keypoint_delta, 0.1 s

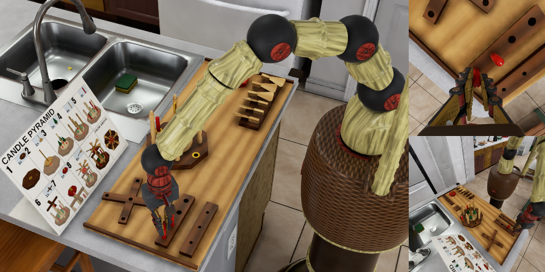R -120 1298 948, 0 100 1, 90 0 43, 12. Base. Camera 1385, 0 70 71, 100 0 0

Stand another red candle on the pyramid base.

R499471508510500504488500496
